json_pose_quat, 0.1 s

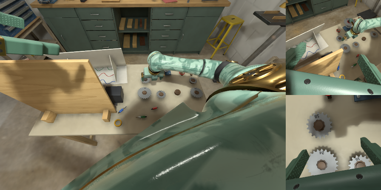R 431 -349 96, 27 -16 -95, -48 -87 1, 110. L 401 21 506, 35 -71 -61, -93 -33 -15, 110. Base. Camera 93 -40 620, 43 -30 -85, -57 -82 0
{"right": {"position": [0.431, -0.349, 0.096], "rotation": [0.043, 0.956, -0.247, 0.155], "gripper": 0.110}, "left": {"position": [0.401, 0.021, 0.506], "rotation": [0.197, 0.711, -0.546, 0.396], "gripper": 0.110}, "base": [0.000, 0.000, 0.000]}

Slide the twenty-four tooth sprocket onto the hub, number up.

{"right": {"position": [0.416, -0.306, 0.072], "rotation": [0.037, 0.962, -0.224, 0.149]}}
